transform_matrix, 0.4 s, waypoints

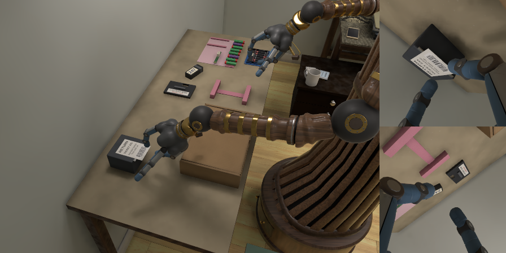R 401 -239 1036, 63 -11 -77, 75 -14 64, 40, tips 0 -30 179, 146 0 157, 0 30 179, -146 0 157. L 833 180 916, 62 -23 -75, -70 26 -66, 30, tips 0 24 179, 145 0 158, 0 -25 179, -146 0 158. Base. Camera 692 925 1776, 0 -71 -71, -100 1 -1
right matrix: 0.178 0.753 0.633 0.401 0.984 -0.139 -0.112 -0.239 0.003 0.643 -0.766 1.036; gripper: 0.040; thumb: 0.000 -0.030 0.179; index: 0.146 0.000 0.157; middle: 0.000 0.030 0.179; ring: -0.146 0.000 0.157
left matrix: -0.348 -0.701 0.623 0.833 -0.938 0.262 -0.229 0.180 -0.003 -0.664 -0.748 0.916; gripper: 0.030; thumb: 0.000 0.024 0.179; index: 0.145 0.000 0.158; middle: 0.000 -0.025 0.179; ring: -0.146 0.000 0.158
base: 0.000 0.000 0.000

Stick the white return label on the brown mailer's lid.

right matrix: 0.178 0.753 0.633 0.402 0.984 -0.139 -0.112 -0.239 0.003 0.643 -0.766 1.036; index: 0.146 0.000 0.158
left matrix: -0.348 -0.701 0.622 0.865 -0.938 0.262 -0.229 0.167 -0.003 -0.663 -0.748 0.884; index: 0.147 0.000 0.157; middle: 0.000 -0.025 0.178
